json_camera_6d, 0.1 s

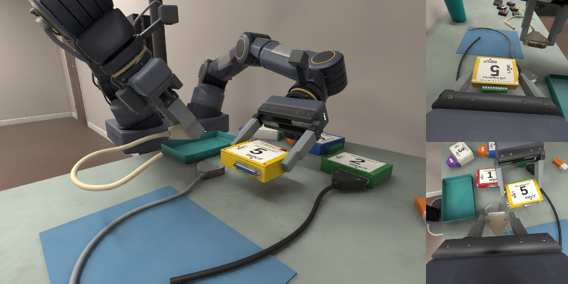R -44 -27 412, 55 64 54, 53 24 -81, 54. L 81 18 414, -65 69 -33, -62 -23 75, 101. Camera 1007, -2 -95 -31
{"right": {"position": [-0.044, -0.027, 0.412], "rotation": [0.648, -0.733, 0.205, 0.529, 0.241, -0.814], "gripper": 0.054}, "left": {"position": [0.081, 0.018, 0.414], "rotation": [-0.434, -0.689, -0.581, -0.624, -0.235, 0.745], "gripper": 0.101}}

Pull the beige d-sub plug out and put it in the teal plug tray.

{"right": {"position": [-0.030, -0.040, 0.460], "rotation": [0.669, -0.719, 0.189, 0.499, 0.246, -0.831], "gripper": 0.044}, "left": {"position": [0.085, 0.049, 0.408], "rotation": [-0.418, -0.691, -0.590, -0.648, -0.228, 0.726], "gripper": 0.092}}
